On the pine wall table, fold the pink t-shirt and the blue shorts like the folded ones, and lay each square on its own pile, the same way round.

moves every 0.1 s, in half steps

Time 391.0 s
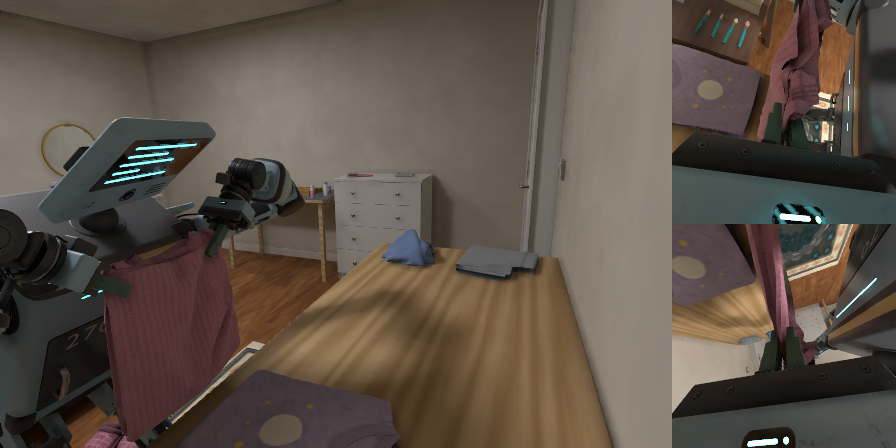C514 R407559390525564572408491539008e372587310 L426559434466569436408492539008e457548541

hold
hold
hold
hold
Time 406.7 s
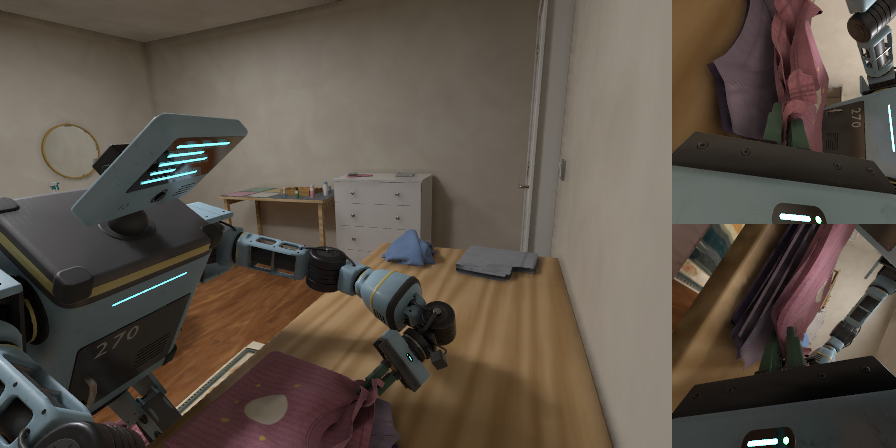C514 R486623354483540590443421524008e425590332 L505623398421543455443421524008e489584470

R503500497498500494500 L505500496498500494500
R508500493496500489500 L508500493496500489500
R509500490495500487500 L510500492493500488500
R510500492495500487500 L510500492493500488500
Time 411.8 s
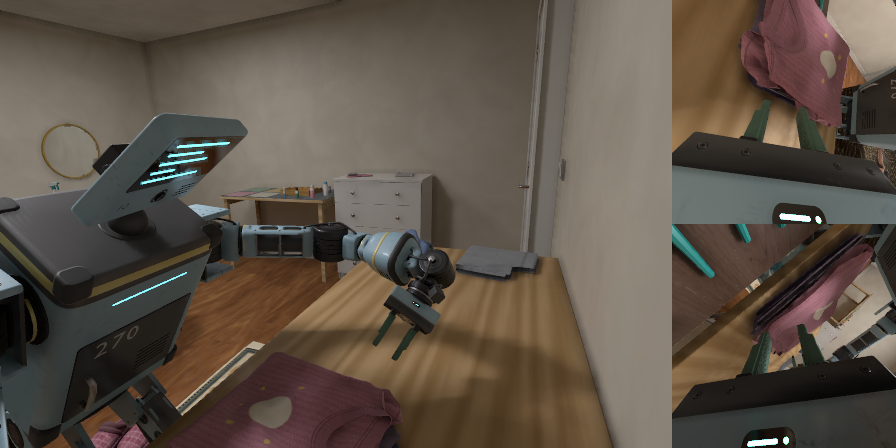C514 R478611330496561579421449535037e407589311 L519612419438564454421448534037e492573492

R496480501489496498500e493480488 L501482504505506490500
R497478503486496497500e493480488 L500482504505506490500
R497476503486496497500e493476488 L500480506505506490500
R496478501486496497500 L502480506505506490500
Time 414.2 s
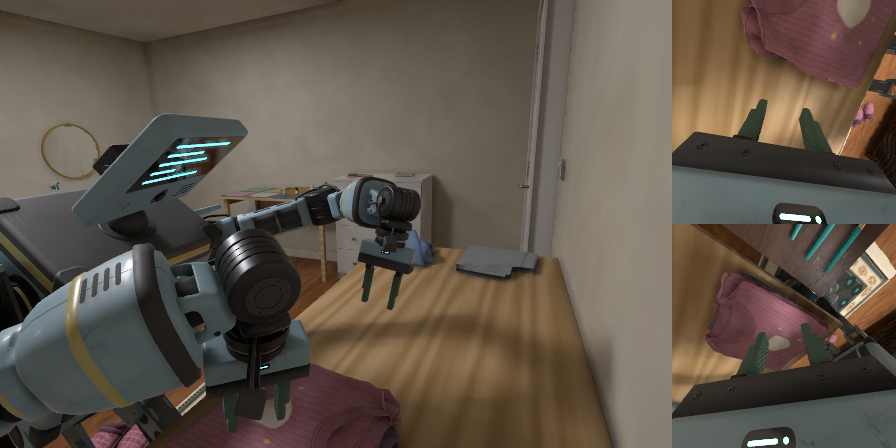C514 R470584346486596523408496460046e407552309 L516590429478597487410485541046e489549501

R494484528491470488500e501472508 L493488509506502489500
R494484528492470490500e499466509 L493490509506502489500e494480507
R494486528492472490500e501476508 L493490509506502489500
R496488527492474490500e505486509 L494488507505502490503
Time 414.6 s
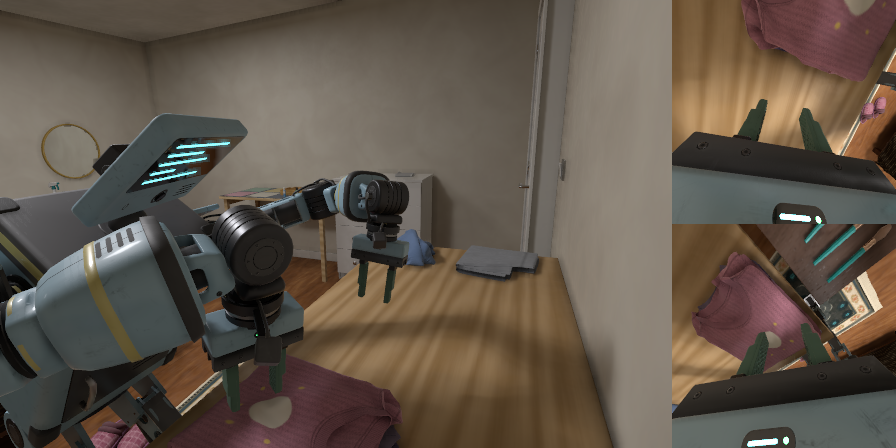C514 R469581352489598514419499442046e407546311 L515587431486599492410490542046e488545503

R495490526493474492500e505488509 L494492507505502492500
R495490526493474492503 L492494507505502492500
R495490526493476492500 L493494509505502492500
R495490526495478491500 L492494507505500492500
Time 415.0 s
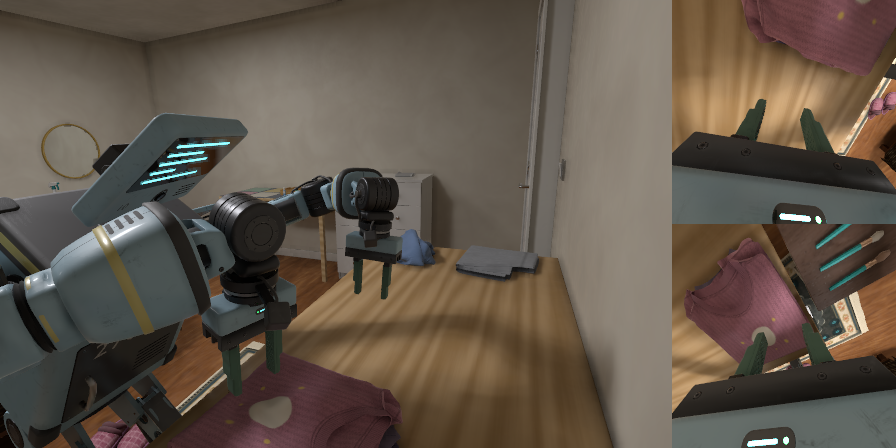C514 R468579357493600507431500427049e408544313 L513586432492600496410495543049e487543504

R496492523495480491500 L494494507503500492500
R495494521495480493500 L494496507503502492500
R495494521494482496500 L494496507504502494500
R495494521494484496500 L495496504504502494500
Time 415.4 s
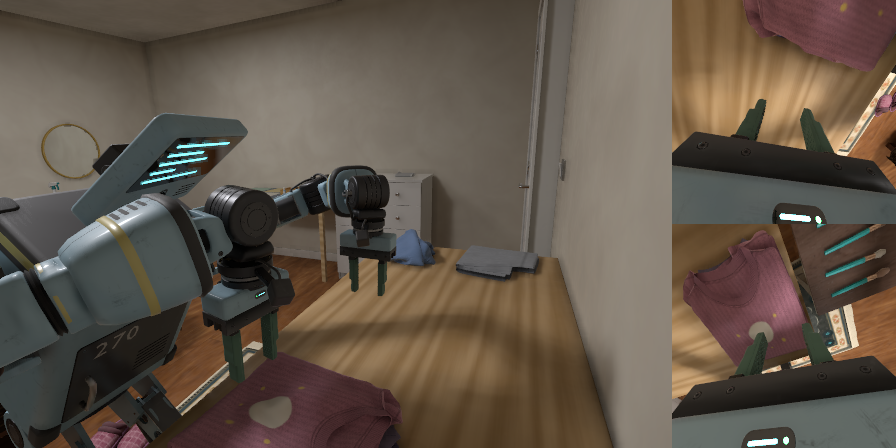C514 R467578362497600502442500418049e409543314 L512585434497600499410498543049e486542506

R496496519496484495500 L495496504502502495500
R497496514498488494500 L495498504503500497500
R498498507499494496500
hold
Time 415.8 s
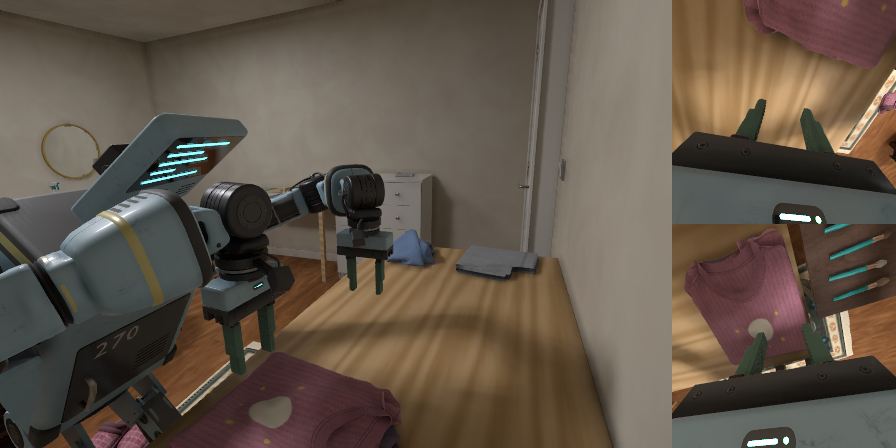C514 R466577365501600500448500414049e410542315 L511585434500600500410500544049e486541506

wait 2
B500501500
B499502500
B499504500
B499505500
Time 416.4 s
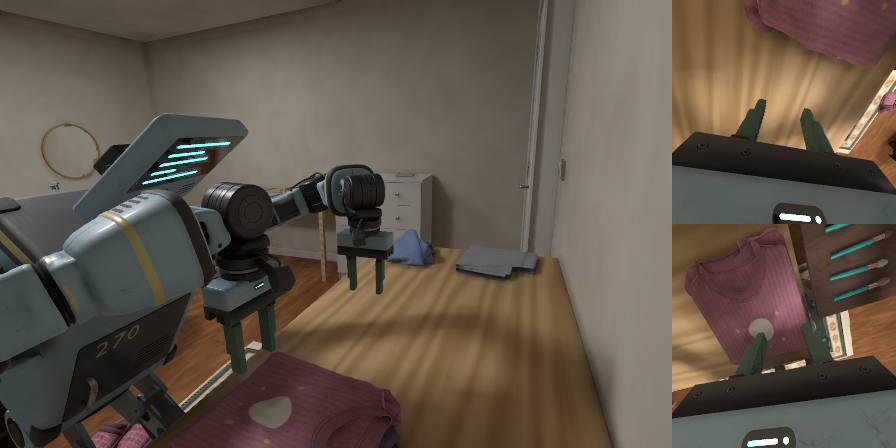C514 R466577365500600500448500414049e410542316 L511585435500600500410499544049e486541507

B499507500
B499508500
B498509500
B498510500
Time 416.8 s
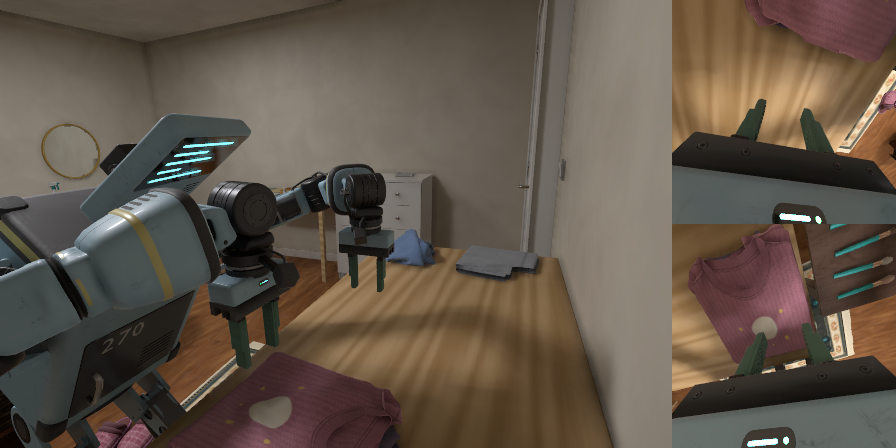C514 R467577369500600500448500414049e411542319 L513585438499600500410499544049e487541510

B498512500
B498514500
B497515500
B497516500
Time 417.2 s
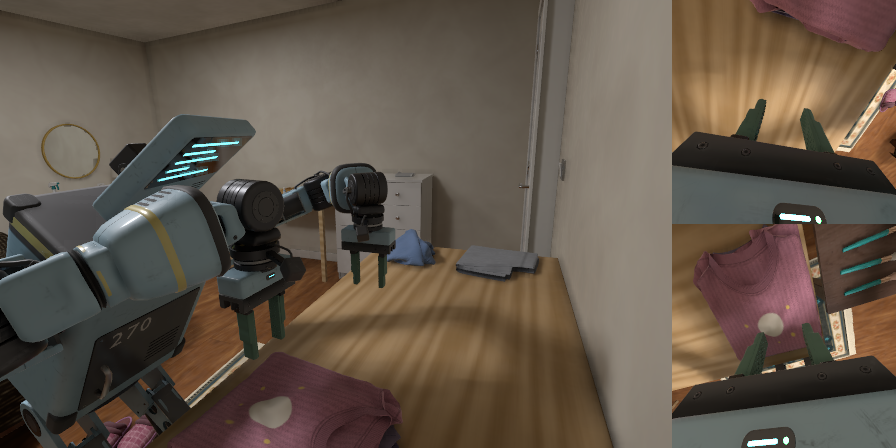C514 R469577374500600500448500414049e412542324 L514585444499600500410499544049e488541516

B497517500
B497518500
B497520500
B496521500
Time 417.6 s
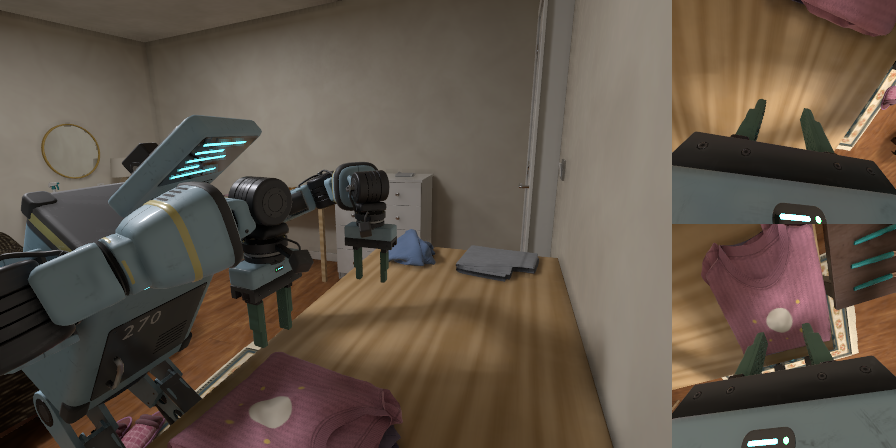C514 R471577382500600500448500414049e414542332 L516585451500600500410499544049e491541524

B496522500
B496523500
B496525500
B496526500
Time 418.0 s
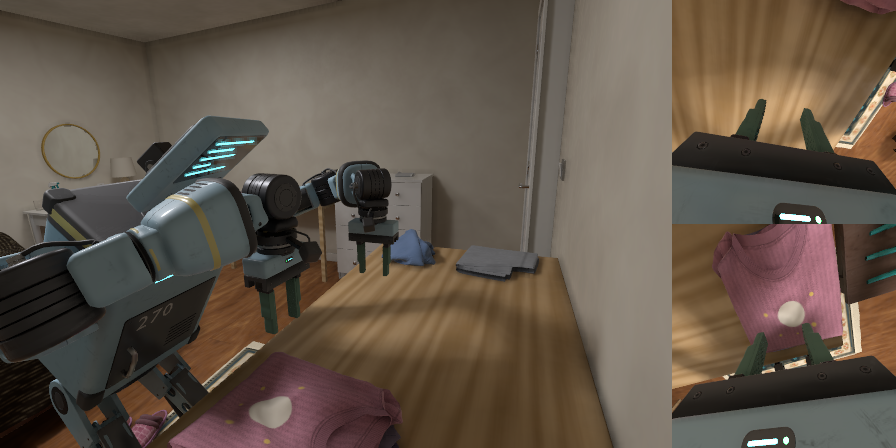C514 R473577392500600500448500414049e417542342 L519585461500600500410499544049e493541533

B495527500
B495528500
B495529500
B495530500
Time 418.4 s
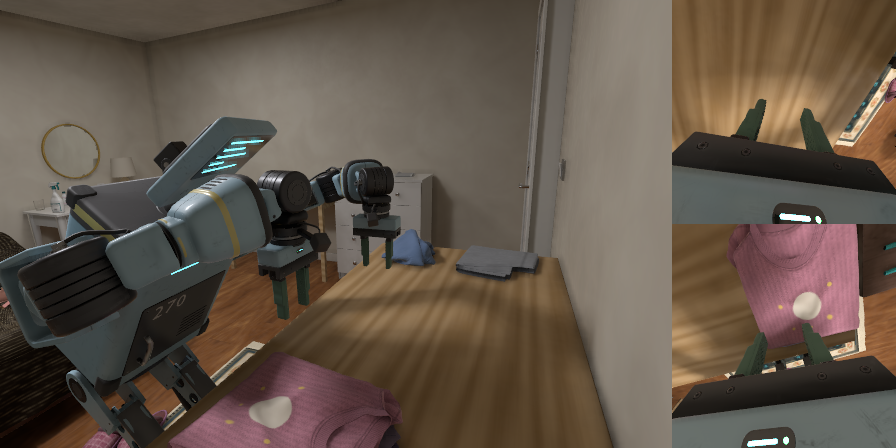C514 R477577404500600500448500414049e420542354 L522585473500600500410499544049e497541545

B494531500
B494531500
B494532500
B495534500
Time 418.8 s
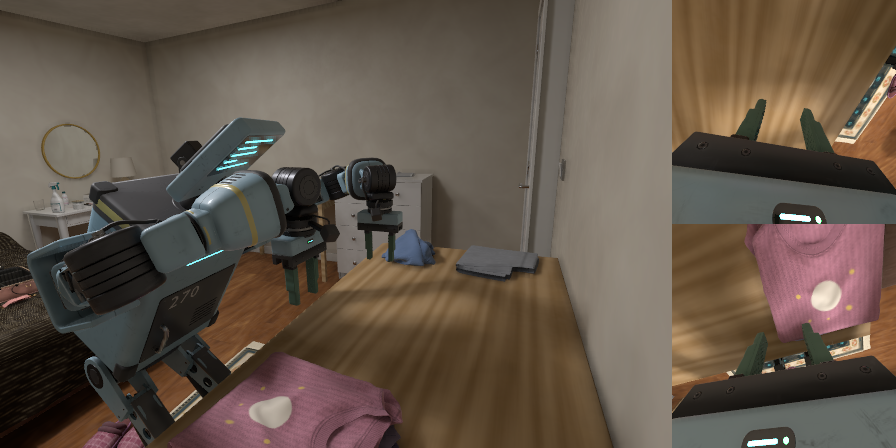C514 R480577417500600500448500414049e424542367 L525585486500600500410499544049e500541559

B494535500
B494535500
B494536500
B494536500
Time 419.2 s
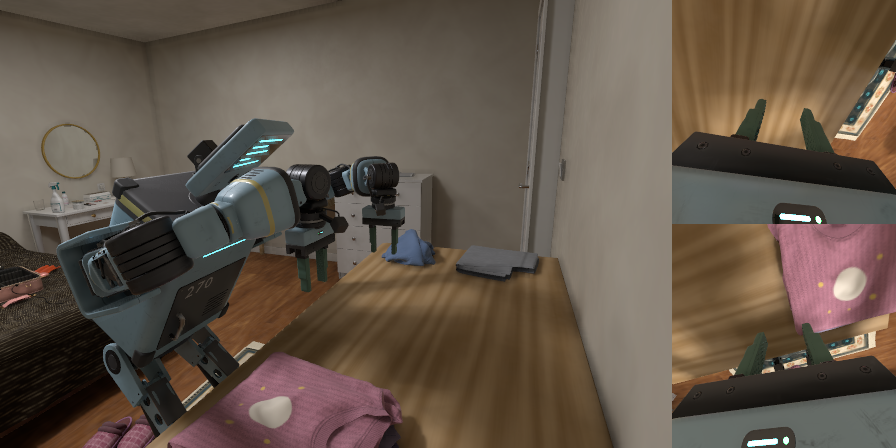C514 R484577432500600500448500414049e428542382 L530585501500600500410499544049e504541573

B493537500
B493538500
B493539499
B493539500
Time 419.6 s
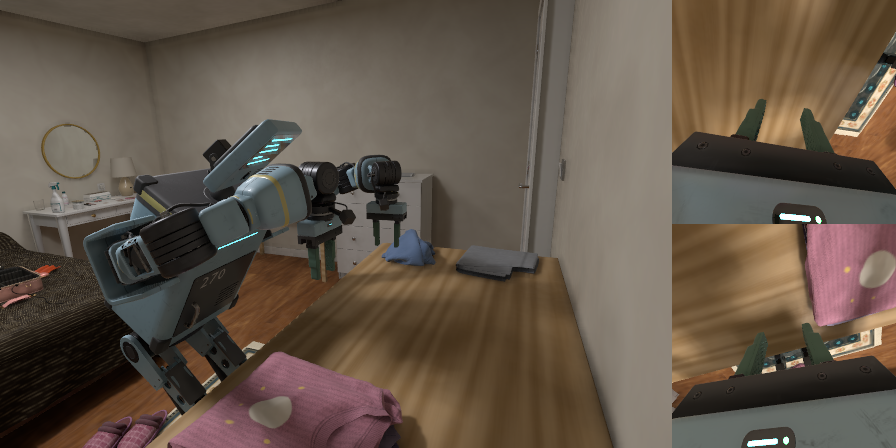C514 R489577448500600500448500414049e432542398 L534585517500600500410499544049e509541589

B493539500
B493540500
B493540500
B493541500
